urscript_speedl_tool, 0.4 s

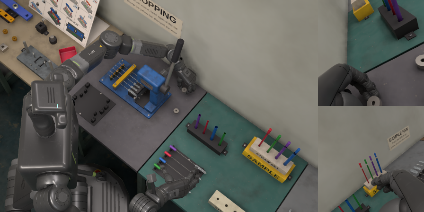R 138 1412 479, 11 55 83, 99 -5 -10, 96, tips 15 -12 123, 21 106 124, 4 106 125, -13 107 122, -28 104 102. L 208 1780 1013, -3 100 -8, -85 1 52, 19, tips 14 -28 124, 24 -61 126, 6 -63 125, -10 -41 64, -21 -40 58. Base. Camera 1799, 4 89 46, 100 -5 0

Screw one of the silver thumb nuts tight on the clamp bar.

speedl(in_tool([0.000, 0.000, 0.000, 0.00, 0.00, 0.00]), a=5) # right
rq_move(0) # right
set_thumb([0.000, 0.000, 0.000]) # right
set_index([0.000, 0.000, 0.000]) # right
set_middle([0.000, 0.000, 0.000]) # right
set_ring([0.000, 0.000, 0.000]) # right
set_little([0.000, 0.000, 0.000]) # right
speedl(in_tool([0.011, 0.063, -0.113, -0.06, 0.00, -0.09]), a=5) # left
rq_move(244) # left
set_thumb([0.003, -0.001, 0.001]) # left
set_index([0.000, 0.000, 0.000]) # left
set_middle([0.000, 0.003, 0.000]) # left
set_ring([0.000, 0.000, -0.007]) # left
set_little([0.002, -0.003, -0.004]) # left
set_base([0.000, 0.000, 0.000])
